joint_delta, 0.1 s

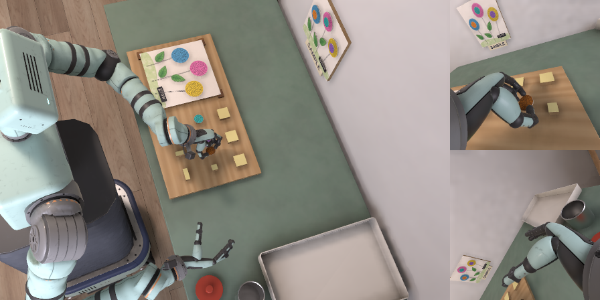R joints -27 25 16 137 56 -33 105, 371 -329 201, 73 68 5, 64 -67 -38, 81, tips 13 -10 103, 18 89 104, 3 90 105. L joints 48 15 -61 94 32 -94 134, 483 -60 50, 16 -41 -90, -94 -35 0, 14, tips 14 -19 91, 15 -56 92, 5 -37 58. Torso joints 278. Base. Camera 181 -541 1465, 22 31 -92, 92 -39 9

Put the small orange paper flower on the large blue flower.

L490555512543523504482499t500500499i501502499m500500500 B500500500
